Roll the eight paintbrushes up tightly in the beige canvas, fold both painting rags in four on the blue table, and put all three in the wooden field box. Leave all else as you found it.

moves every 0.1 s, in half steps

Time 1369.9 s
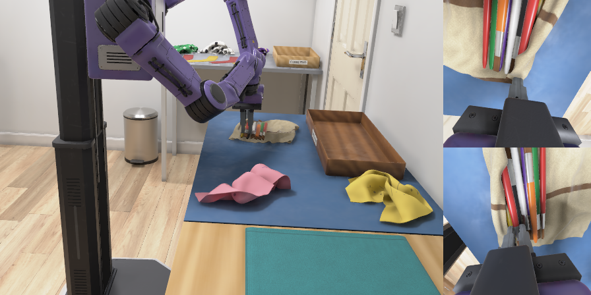C519 R524615626504600500599496488013e491571548 L528618669499600499401499510000e497489693

R496496477e496510480
R497496476
R497496476
R496496474
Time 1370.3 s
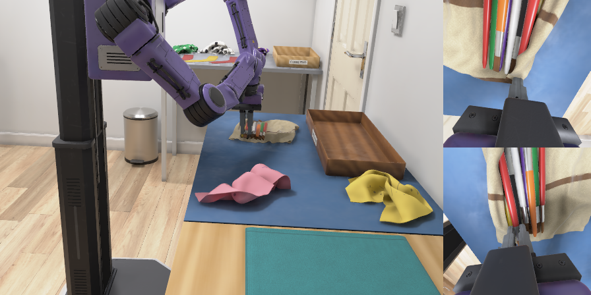C519 R524615622504600500599496488013e490572545 L528618669499600499401499510000e497489693

R496496474
R495498476
R497496476e494506481
R496494477
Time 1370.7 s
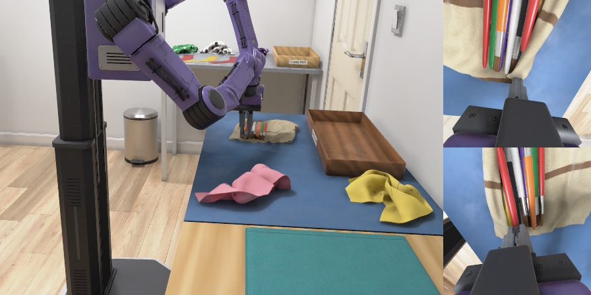C519 R523614618504600500599496488013e490573540 L528618669499600499401499510000e497489693

R499490480
R498486483
R502480487
R504478489
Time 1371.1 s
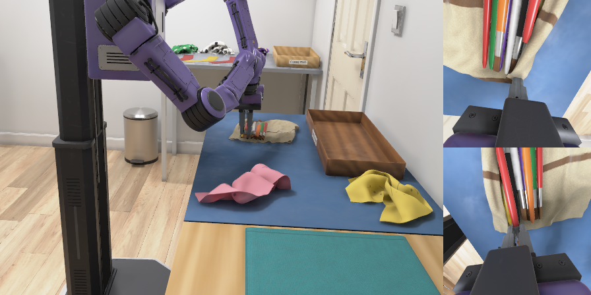C519 R523612614504600500599496488013e490573538 L528618669499600499401499510000e497489693

R503476492
R503476495e507494499
R503478497e504494502
R503482500e505496503
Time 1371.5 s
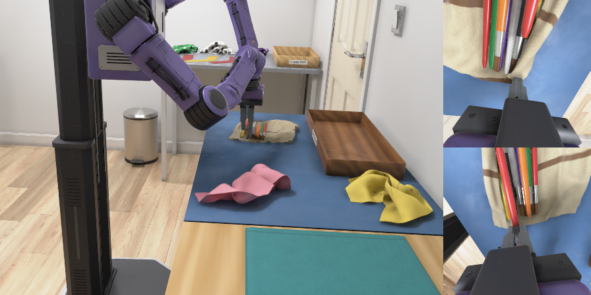C519 R523609613504600500599496488013e492572537 L528618669499600499401499510000e497489693

R503486500e504494502
hold
R500494500
hold
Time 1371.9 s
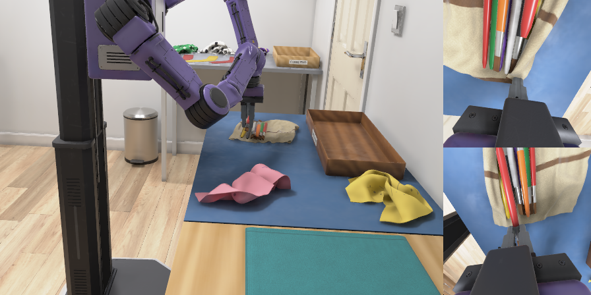C519 R524606613504600500599496488013e492571537 L528618669499600499401499510000e497489693

hold
hold
R501500502
R502500506 L500496500
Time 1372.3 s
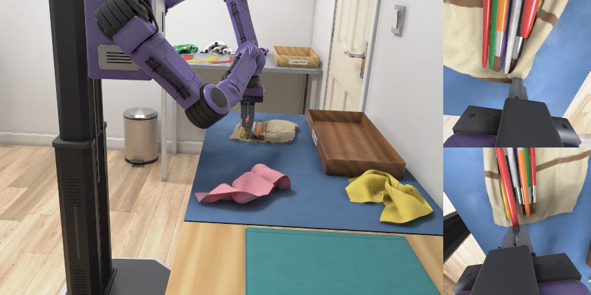C519 R524606613504600500599496488013e492571537 L528618669499600499401499510000e497489693

R506500513 L499490498
R509498519 L499486498
R511498525 L497484500
R512500526e505496530 L494482500
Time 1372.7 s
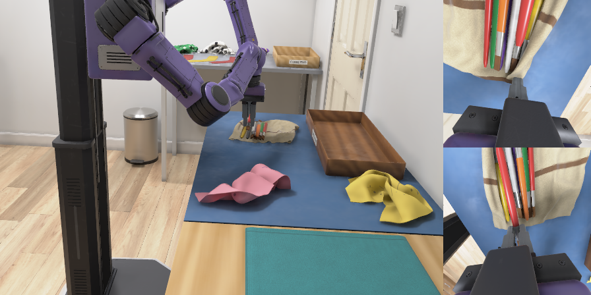C519 R525606616504600500599496488013e493570540 L528616669499600499401500510000e496487694

R514502528e502496533 L493482498
R514502528e501496531 L493482498
R514502528e502492530 L493482498
R515504527e504492529 L490484498500500500508
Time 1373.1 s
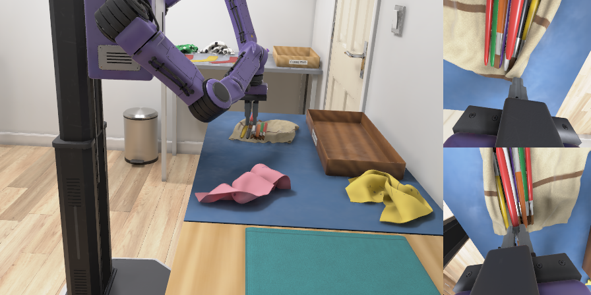C519 R527606620503600500599497488013e494569545 L527613669500600499401500510000e494485694

R515508527500498500500e502494527 L489484499
R515510524e501494526 L489484499500500500511
R514514522 L487484498
R513518521 L487484498501500502506
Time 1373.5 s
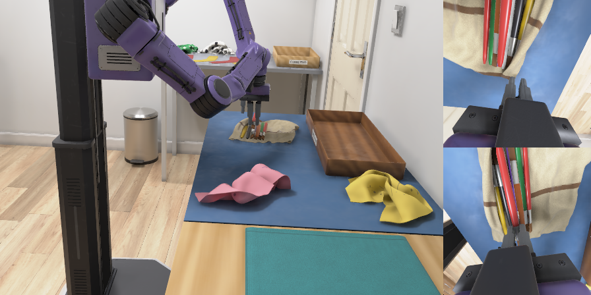C519 R530608625503600499599497489013e494568550 L525610669500600499401500510011e492482694

R509522516 L486486496
R508522512502498499500 L487488498500500500507
R505518506 L490492498
R503514503 L492494499500500500500
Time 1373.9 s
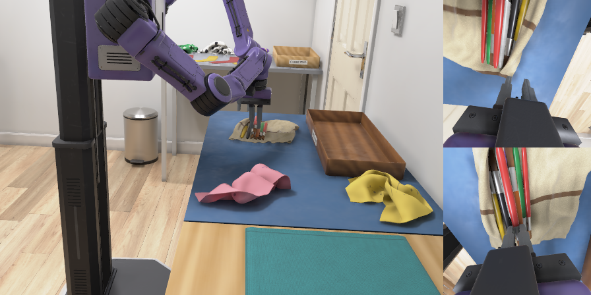C519 R531612628503600500599497489013e494567552 L523608668500600499401500510024e491480694

hold
hold
hold
hold
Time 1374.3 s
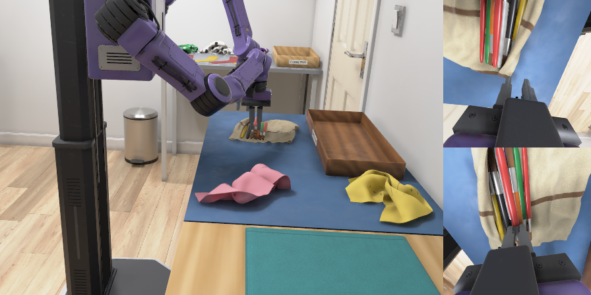C519 R531613628503600500599497490013e494567552 L522608668499600500401499510024e491480694

R500500500500500500503
hold
hold
hold
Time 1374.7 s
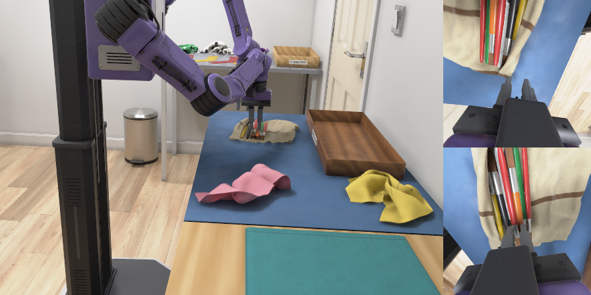C519 R531613628503600500599497490016e494567552 L522608668499600500401499510024e491480694

R499496498
R499492498
R496482495500500497504e496504495
R489474494
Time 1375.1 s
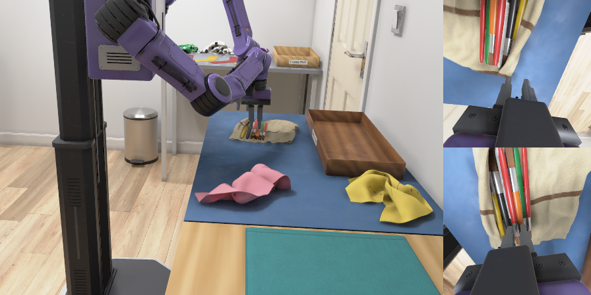C519 R531611628504600500599496490020e494567552 L522608668499600500401499510024e491480694

R481470487502500496500
R471474482
R466480476503500497500
R462486475503500497500e491518465
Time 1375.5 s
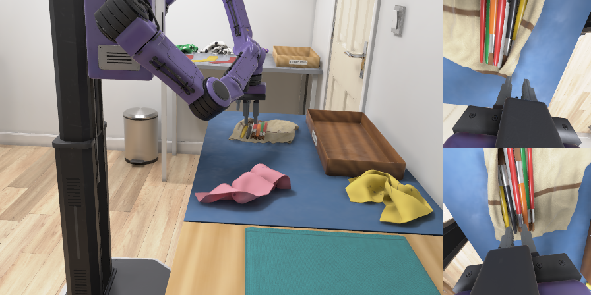C519 R527607625506600501599494490020e493569548 L522608668499600500401499510024e491480694

R462490475e487520466
R459496474502500499503e485520468
R461498473500500497500e487516466
R461502473500500497500e485516465
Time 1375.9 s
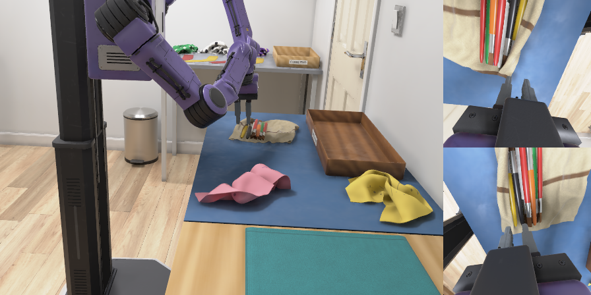C519 R521606621508600503599492489023e491572542 L522608668499600500401499510024e491480694

R461506473500500497500
R462510475503500497500
R469512479
R477512486503500497500
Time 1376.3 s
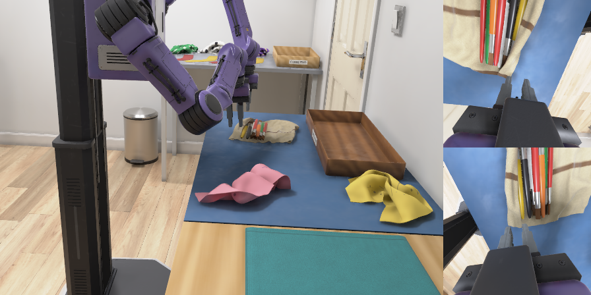C519 R514607616510599505599490489023e489575535 L522608668499600500401499510024e491480694

R486508491
hold
R499502498
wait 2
R500502500 L500502500500502500500
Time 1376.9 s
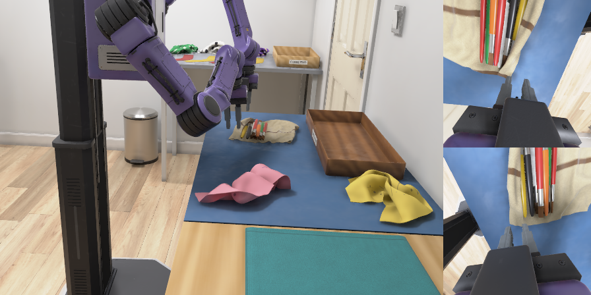C519 R513608615511599505599490489023e488575534 L522608668499600500401499510024e491480694

R500504500498502501500 L500504500502504499500
R500510503500504503500e494506505 L502510499500508497500
R498512504498506504500e492506509 L503514500500512497497
R498516507500508506500 L504516499500514497500
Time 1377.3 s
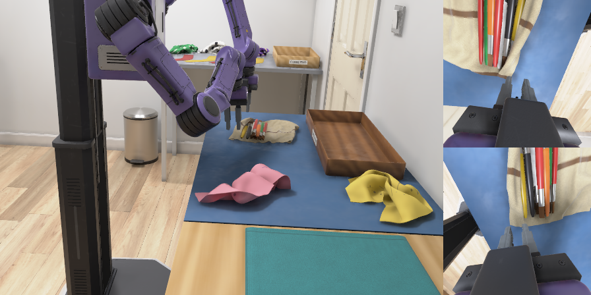C519 R513610615509599504599491487023e487576534 L523609668500600500401500514021e492480693

R497516508500508506500 L507518499500514497500
R496520511500508506500 L507518499500514497500e510516502
R495520512501508504500 L508520501499514496500
R495522512501510504500 L508522501499514496500
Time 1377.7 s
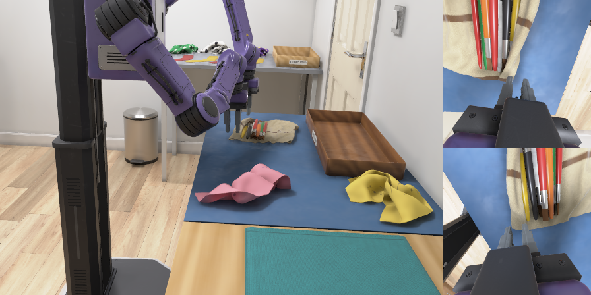C519 R512613617506600504598494483023e486576536 L524612668502600500403502523021e493483693

R495522510500510506500 L508522501499514496497
R497524508500508506500 L507524499500514497500
R498524507500508506500e489508509 L506524500500514497500
R498520504501506504500 L504522499500512497500
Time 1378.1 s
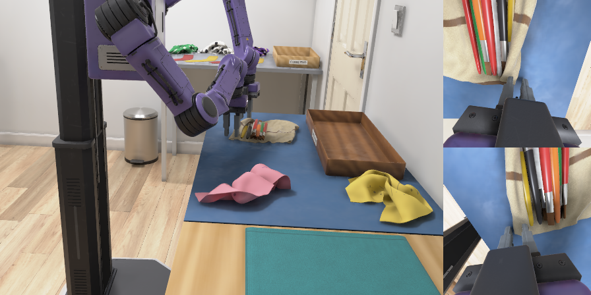C519 R512617619503600503597497478023e486577538 L525616668504600499405504531018e496486693

R498516501 L503516500
hold
L498506501500502500500
hold
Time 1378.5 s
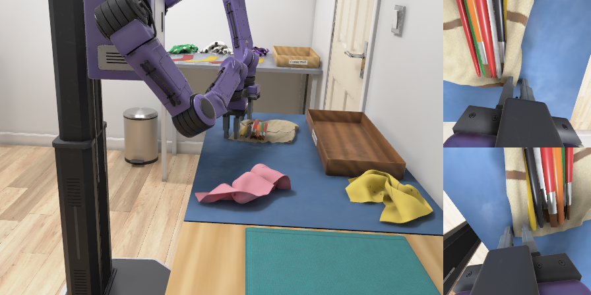C519 R511618619503600504597498476023e484578538 L526618668505600499406505534018e497487692

hold
hold
hold
R503502500500500500497 L498504501501500502497
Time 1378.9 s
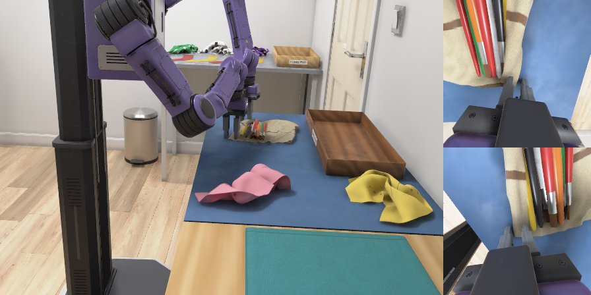C519 R511618619503600504597498476023e484578538 L526618668505600499406505534018e497487692

R503502500498500501496 L498504501501500502496
R503502500498500501496 L496504501501500502496
hold
R500502500500500500497
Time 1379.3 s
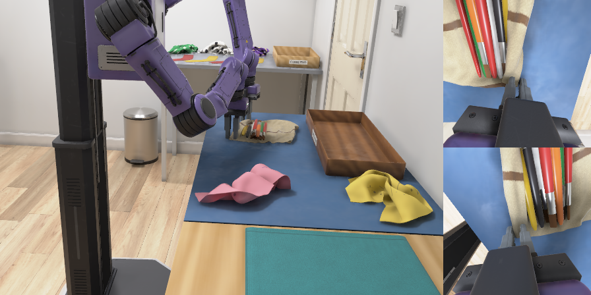C519 R512618619502600503597499476016e485578539 L525618668505600499406505534012e497487692

hold
hold
hold
R500502500500500500497 L498504501501500502497
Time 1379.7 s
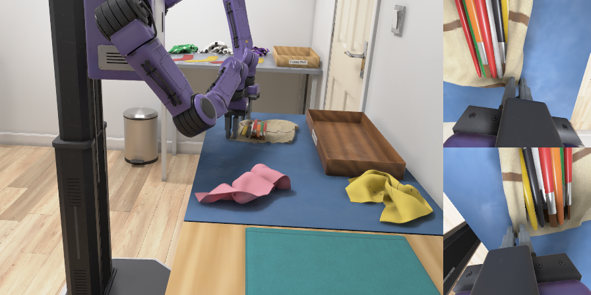C519 R512618619502600503597498476013e485578539 L525618668505600499406505534012e497487692

R502502499500500500505 L497504503
R502502499500500500490 L497506503
hold
R500504500500500500507
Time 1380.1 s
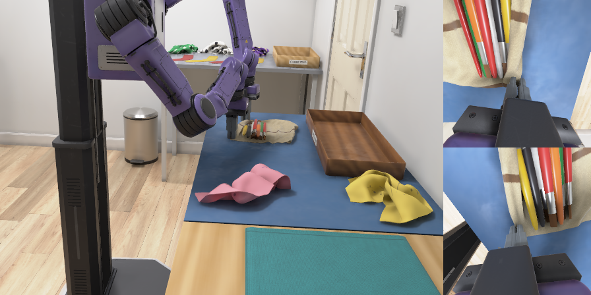C519 R512618619503600503597498476003e485578539 L525618668505600499406505535008e497487692

hold
hold
R502502499500500500497
hold
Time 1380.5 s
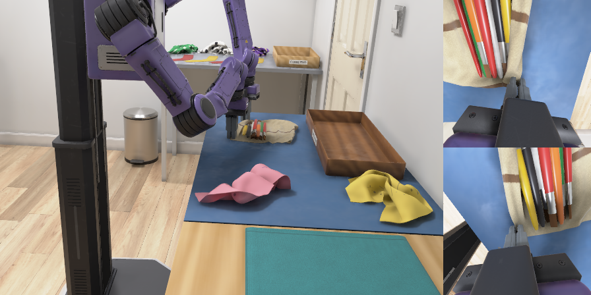C519 R512618619503600503597498476005e485578539 L525618668505600499406505535008e497487692

R502502499501500502505
hold
hold
hold
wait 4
